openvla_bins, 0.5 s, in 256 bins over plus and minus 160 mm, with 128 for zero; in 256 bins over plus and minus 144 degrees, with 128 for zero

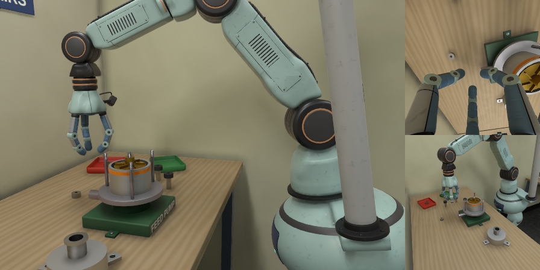R -293 33 821, 1 98 20, 52 16 -84, 34, tips 0 -25 147, 22 13 147, -22 13 147. Base. Camera 356, 0 -98 -20

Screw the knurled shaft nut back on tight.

82 182 170 128 121 127 61 128 128 128 128 128 128 128 128 128 128 128 128
